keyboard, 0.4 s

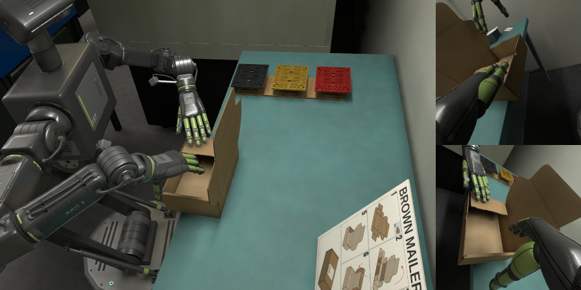R -185 685 584, 6 99 10, 70 -12 70, 96, tips 16 -12 123, 21 106 124, 4 106 126, -13 107 122, -28 105 102. L -181 788 876, -3 98 -20, -24 18 95, 30, tips 55 -104 74, 27 -144 97, 4 -154 102, -18 -145 97, -39 -120 88. Base. Camera 1690, -8 69 72, 99 11 0

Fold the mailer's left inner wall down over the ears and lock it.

R> d3 f8 w17 i4 q4 x1 L> x1
